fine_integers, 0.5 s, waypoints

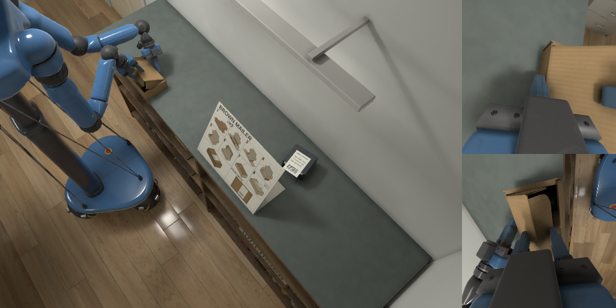R 419 -20 114, 40 1 -92, -91 -2 -40, 44. L 531 -19 56, -13 -57 -81, -98 -2 17, 0. Base. Camera 81 -1274 1574, 26 37 -89, 79 -61 -2
41949,-2049,11422,-20171,19670,-4169,4366,53051,-1900,5554,18856,-17425,4163,0,0,0,0

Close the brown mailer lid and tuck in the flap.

41107,-2063,9315,-19345,18753,-5309,3348,52913,-1913,5418,18840,-17377,4085,39,3,29,0
